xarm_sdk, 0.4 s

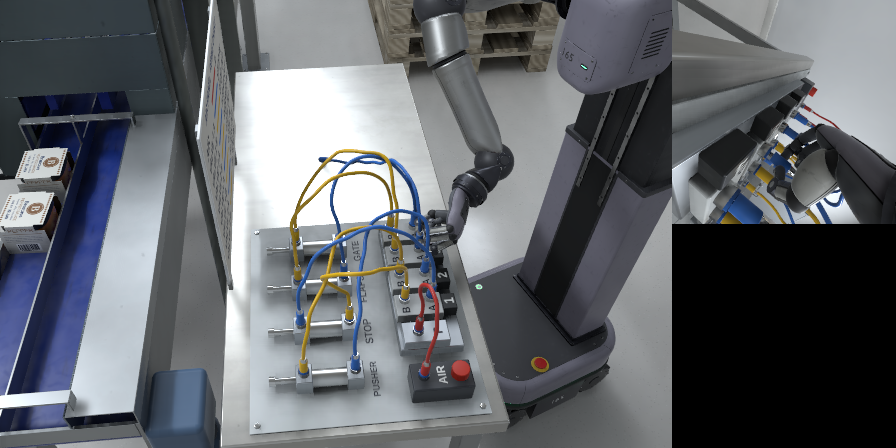R 509 110 74, 88 -30 -37, 31 95 -5, 2, tips 14 29 90, 15 48 91, 6 38 52, -8 36 47. Base. Camera 941 719 893, -29 -62 -73, -91 42 -1
arm.set_servo_cartesian([508.9, 109.6, 73.6, -172.2, 67.8, 169.3])
arm.set_gripper_position(22)
arm.move_thumb(13.5, 28.5, 89.6)
arm.move_index(15.4, 48.0, 91.3)
arm.move_middle(5.5, 38.4, 52.5)
arm.move_ring(-8.3, 35.9, 46.9)
base.move(0.0, 0.0, 0.0)

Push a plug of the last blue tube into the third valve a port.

arm.set_servo_cartesian([508.9, 109.9, 75.4, -171.6, 67.6, 169.8])
arm.set_gripper_position(77)
arm.move_thumb(13.0, 23.9, 90.3)
arm.move_index(14.7, 51.5, 91.7)
arm.move_middle(5.6, 38.4, 52.4)
arm.move_ring(-8.3, 36.0, 46.8)
base.move(0.0, -0.1, 0.0)
